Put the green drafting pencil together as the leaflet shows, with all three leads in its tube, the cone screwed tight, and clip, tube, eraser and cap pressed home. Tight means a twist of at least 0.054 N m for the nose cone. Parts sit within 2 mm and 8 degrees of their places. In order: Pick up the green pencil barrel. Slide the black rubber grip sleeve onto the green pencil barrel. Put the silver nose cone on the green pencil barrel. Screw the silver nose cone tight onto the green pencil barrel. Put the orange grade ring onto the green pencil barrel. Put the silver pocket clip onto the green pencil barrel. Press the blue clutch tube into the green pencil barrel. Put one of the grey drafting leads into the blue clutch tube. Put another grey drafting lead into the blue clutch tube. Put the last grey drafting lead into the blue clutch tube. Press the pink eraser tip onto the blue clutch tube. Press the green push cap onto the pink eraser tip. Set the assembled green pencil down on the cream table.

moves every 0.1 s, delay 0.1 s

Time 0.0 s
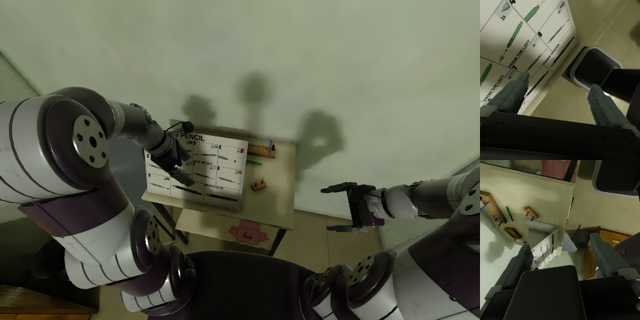C551 R567632307452582530502535406094e561534258 L462625337533594510528500404094e457534276

hold
R500498500 L500498499
R500494500e500495500 L500494499e500495500
R500489499e500489500 L500489500e500489501
R500484499e501483501 L500484500e500483501
R500479499e500480500 L500479499e500480500
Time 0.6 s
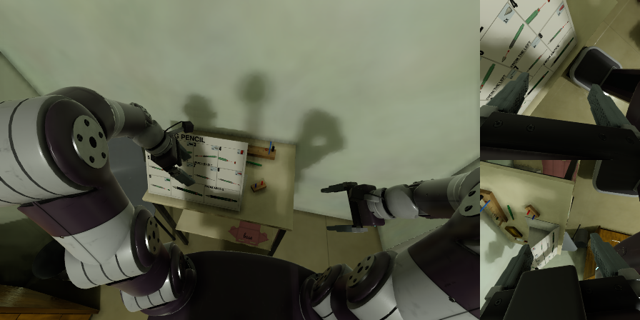C551 R567631307452582530502535406094e561534258 L462625337533594510528500404094e457534276

R500475500e498478498 L500475499e500478498
R500473500e497477497 L499473499e501478497
R499476499e499478499 L499475500e500479499
R500479499e500479500 L500479500e500479500
R500479500e500479500 L501480500e500479501
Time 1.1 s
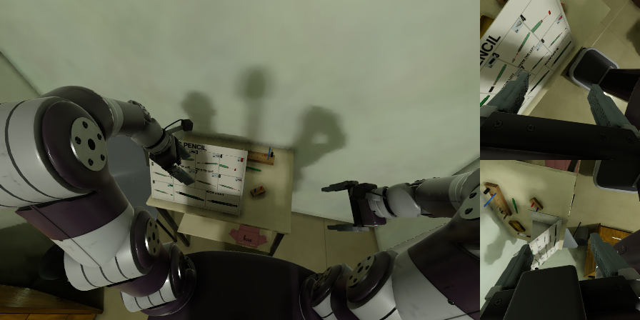C551 R567630307452582530502535406094e560534257 L462623337533594510528500404094e457533275

R500478500e500479500 L500478500e500479500
R500478499e500478500 L500477499e500479499
R500479499e500479500 L500479499e500479500
R500479499e500479500 L500479499e500479501
R500478500e500479500 L500478500e500479500
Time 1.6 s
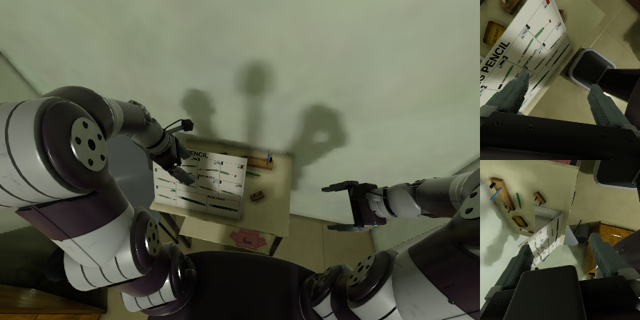C551 R567630307452582530502535406094e560534257 L462623337533594510528500404094e457533275

R500479500e500480500 L500479500e500479501
R500480500e500480500 L500480499e500479501
R500479499e500480500 L499479499e500479500
R500477499e500478500 L499478499e500479500
R500478499e500478500 L500478500e500479500
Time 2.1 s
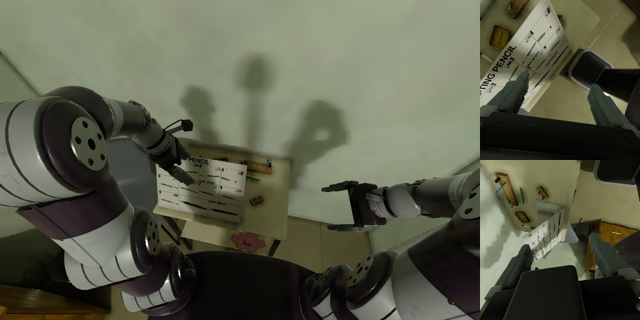C551 R567630307452583530502535406094e560534257 L462623337534594510528500404094e457533275

R499479500e500479500 L500478500e500479500
R500479500e500480500 L500479499e500479500
R500479499e500480500 L500479499e500479500
R500480499e501480501 L500481500e500479501
R500484499e503480503 L500484500e499480503
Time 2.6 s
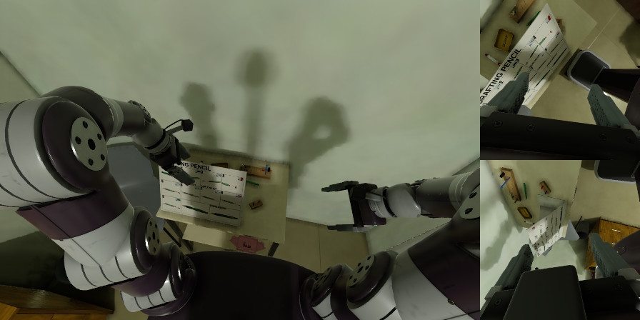C551 R567630307452582530502535406094e560534257 L462624337533594510528500404094e457533275

R500489500e504485503 L500489499e499484503
R500494500e501493501 L500494499
Re499498499
hold
hold
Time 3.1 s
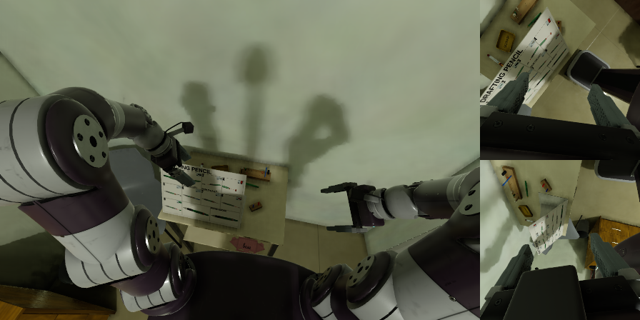C551 R567632307452582530502535406094e561534258 L462625337533594510528500404094e457534276

hold
R501501500501496498500 L499501501502505501500
R502503501502491496500 L499503503504511503500
R504506503504487493500 L499504505506516504500
R506507504505484491500 L498505507507520505500
R507508505505480489500 L497507508508526506500
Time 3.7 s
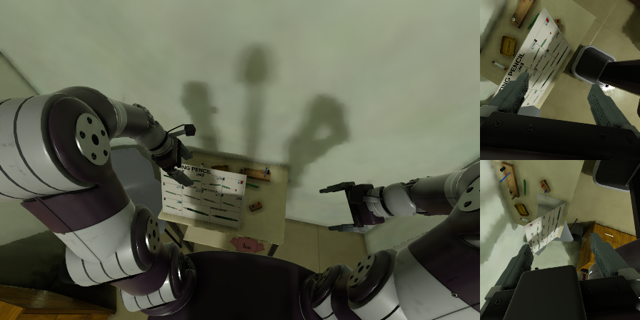C551 R568634308454585526519538409094e562535260 L462627339531595510510507401094e456534278

R509510506506477488500 L497509509510530508500
R509511508507474487500 L498510510511533508500
R509511510507472487500 L498511511510534509500
R509511512507471487500 L498511512510535509500
R509511513507471487500 L498510512510536509500
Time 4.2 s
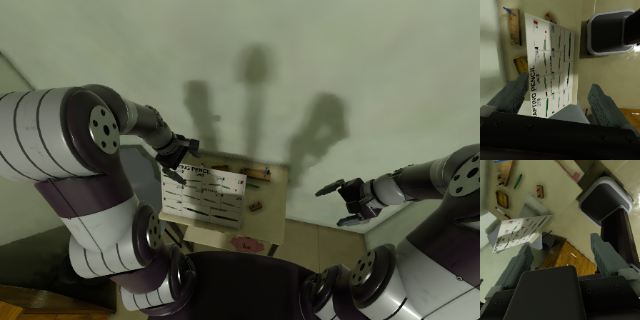C551 R573640313464592517565537434094e566537267 L461633344523597511452521415094e456536284

R508510514507472487500 L499510511510536509500
R507509514507472487500 L500510511509536509500
R507508516507471488500 L501510511509536509500
R506508517507470488500 L501510512508535510500
R504508518507471488500 L501509512508535510500
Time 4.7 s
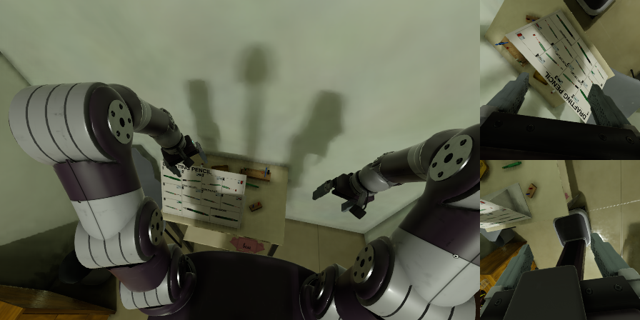C551 R577645322478597513596524484094e567539274 L461639351515598515407519469094e457538291

R503507520506471489500 L502510512508536510500
R501506521506471489500 L503510511507536509500
R500506521506470489500 L504509511507536510500
R499506521506470489500 L504509511507536510500
R497506522506470490500 L505509510507536510500
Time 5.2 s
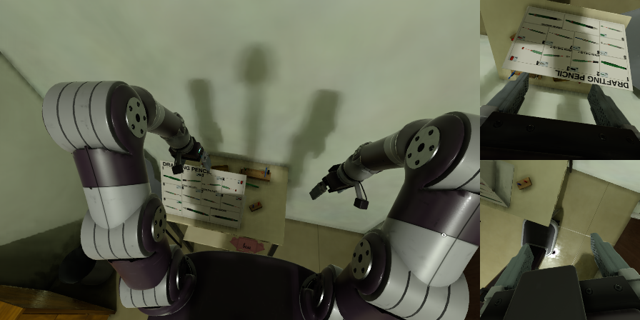C551 R578650333492599515592502540094e565542282 L462644358508598520407500536094e459541297

R495505523506471490500 L505509511506536510500
R494505524507471489500 L506509511506536511500
R492505524506470489500 L507509510506536511500
R491504524506471490500 L508509510506535511500
R490503521505474491500 L508508510505534510500
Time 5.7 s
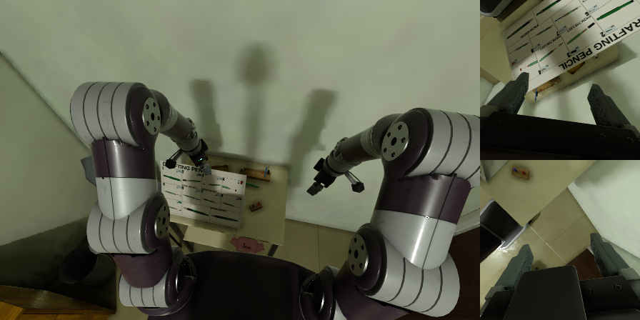C551 R575653346501597523555481582094e563546289 L465650364505596526452479585094e461544302

R490502519505477492500 L508508508505532510500
R490502516505480493500 L507507506505527509500
R491502513504484494500 L506505505504522507500
R493500509503488496500 L504503504503516505500
R495500506502491497500 L503502502502510503500
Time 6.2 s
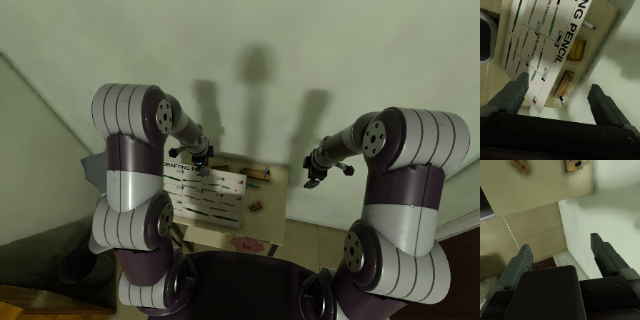C551 R570655356504595531517469593094e560548293 L469654369504595532504468595094e463547306

L502500500501505502500
hold
R500499499 L500499499500500500500
hold
R500499499
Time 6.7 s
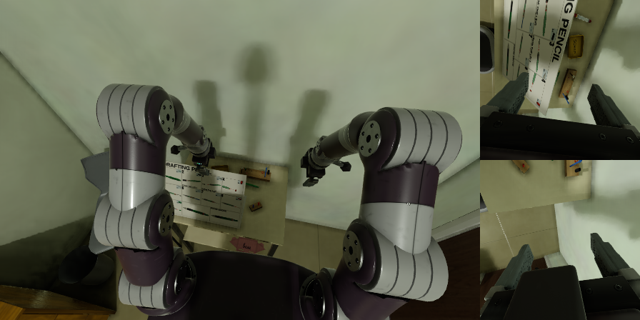C551 R569655357504595532511468594094e560549293 L470655369503595532511468594094e464547306

hold
hold
R500499498 L500499498
R500498498 L500498497
R500498498
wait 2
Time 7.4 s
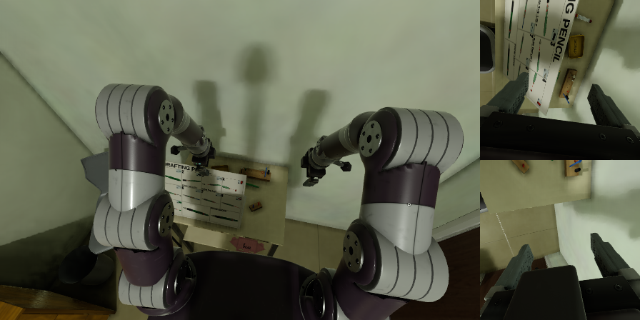C551 R569654357504595532511467594094e560548293 L470654369503595532511468594094e464547306

hold
B502503499
B508510497
B516521494
B523532491
B530540488
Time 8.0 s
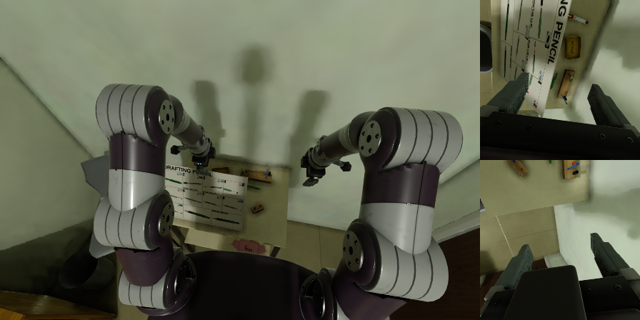C551 R568654358503594533512467594094e557548295 L469654370503594533511467594094e461547308

B535546487
B537549486
B538550486
B536547486
B532542487
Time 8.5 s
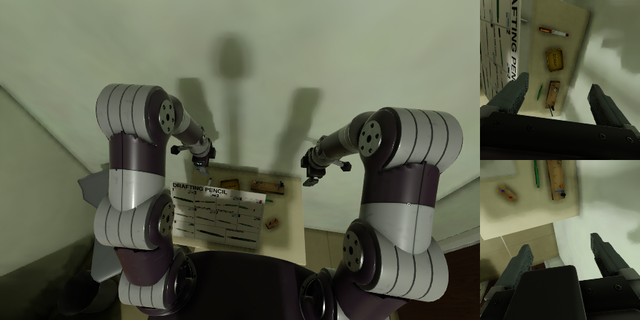C551 R569654357504595532511468594094e560548292 L470655369504595532511468594094e464547305

B525534490
B518525493
B510513496
B507504499
B515500500
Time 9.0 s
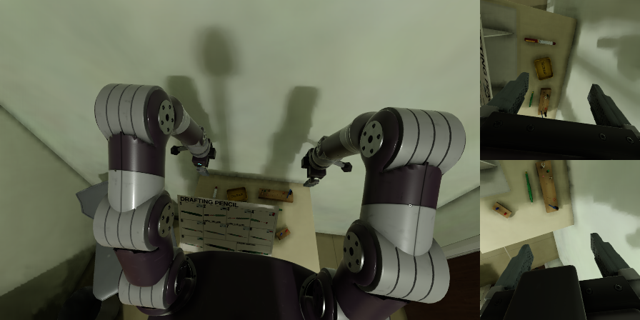C551 R570654356504595532511468594094e562548292 L471654368504595532511468594094e465547304

B527499500
B535500500
B532500500
L498502504 B521500500
hold
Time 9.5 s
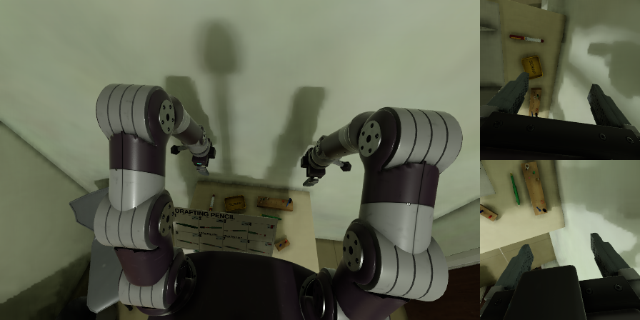C551 R569656356504595531511469594094e560548289 L470656368503595531511469594094e464547302

hold
hold
hold
hold
hold
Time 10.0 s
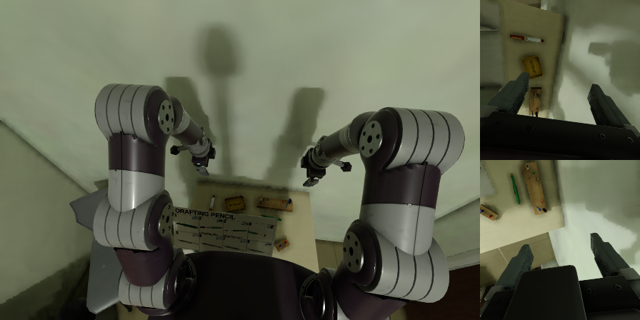C551 R569654358504595532511467594094e560548294 L470654370503594533511467594094e464547307

hold
hold
hold
hold
L510502498499492496460
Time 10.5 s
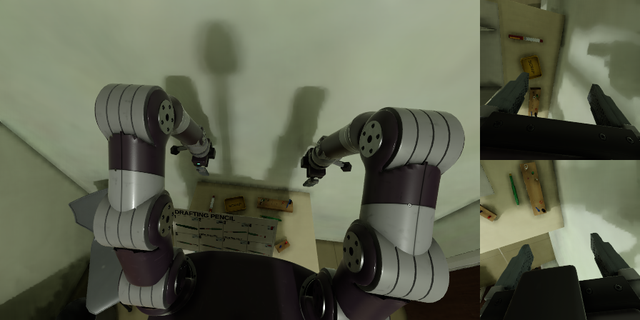C551 R569654357504595532511467594094e560548293 L470654369503595532511467594094e464547306

L522506495499482492460
L535509490498471487460
L545511486497462483500
L551512483495457481460
L554514482494454480474
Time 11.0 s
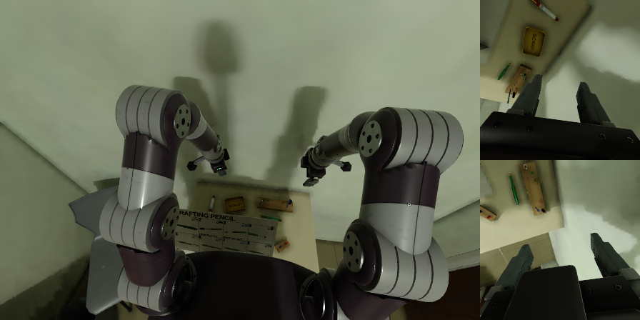C551 R569654357504595532511468594094e560548293 L489660364509595531451477584047e473549306

L555518484493453480500
L553523484491453481500
L551529484490452483500
L549534483489451485500
L545542483488451487500
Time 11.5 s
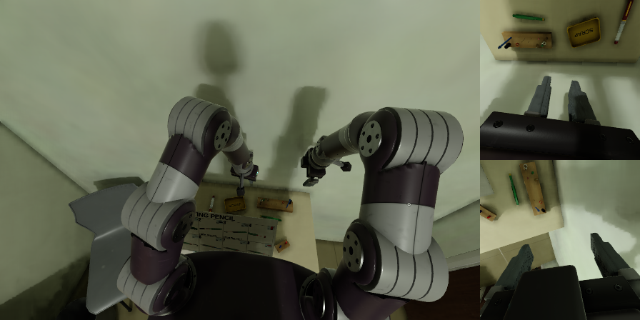C551 R569654357504595532511468594094e560548293 L516673356512596526401509514030e489559310

L541549483487451490500
L537555484486451493500
L534559486486450496500
L532561487487450498500
L531560487489451500500
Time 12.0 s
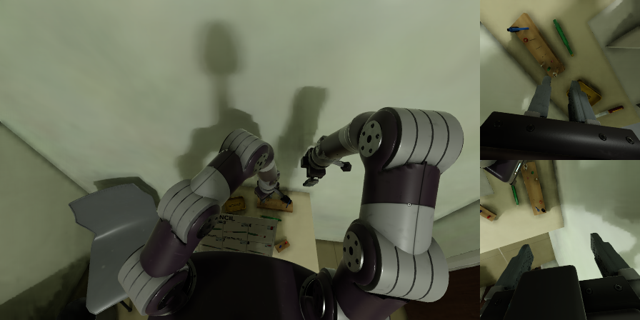C551 R569654357504595532512467594094e559548293 L536703349505599510432510427030e508587316

L527557488491457501500
L522551490494466501500
L512540493497480500500
L503527497
L500514499
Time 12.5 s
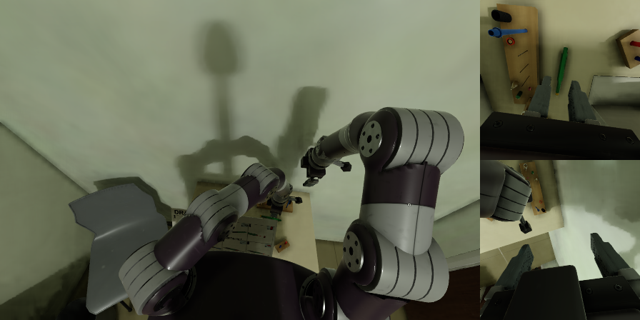C551 R569654357504595532512467594094e559548293 L545727345499600500477500403030e515614316

hold
hold
L499499500500500500500
hold
hold
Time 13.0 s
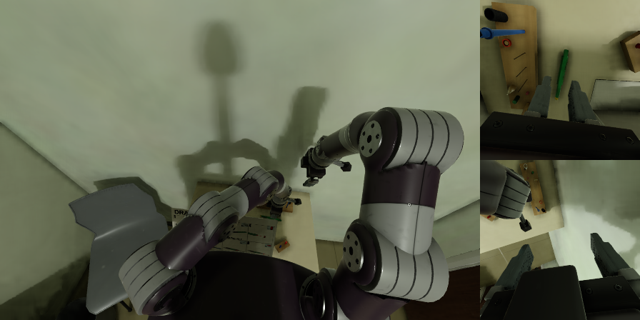C551 R569654357504595532512468594094e559548293 L545729346500600500476500403030e515616317

hold
hold
hold
L499499500
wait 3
L498506499
L497513498
L496518497
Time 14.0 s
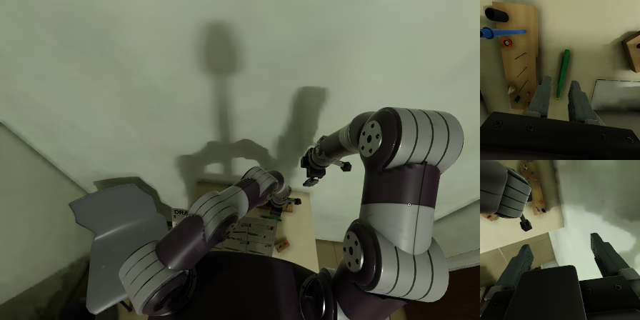C551 R569654357504595532512468594094e559548293 L545731346500600500476500403030e515619317

L497520497500499499500
L498518498
L498514498
L498511499
L498509499
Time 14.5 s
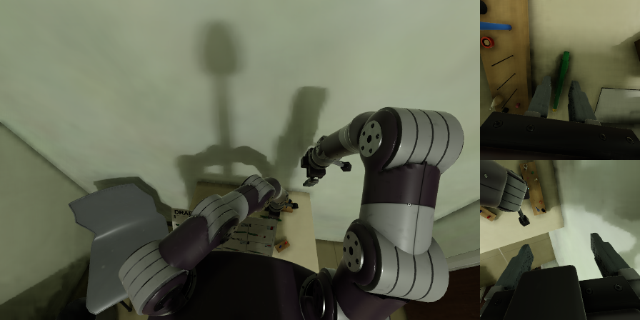C551 R569654357504595532512468594094e559548293 L544740345500600500477500403030e514628316

L499505499
L500501499500500500470
hold
hold
hold
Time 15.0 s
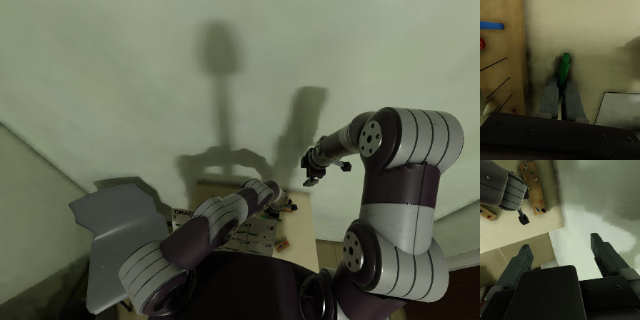C551 R569654357504595532512468594094e559548293 L544742345500600500477500403012e514630316

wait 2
R499501500500499500460 L499497500
R499509501497495499460 L499489500
R499519502494489497460 L499479500
R498531505490481496469 L498470500500501500500
R498542507488475495500 L495464501501502499500
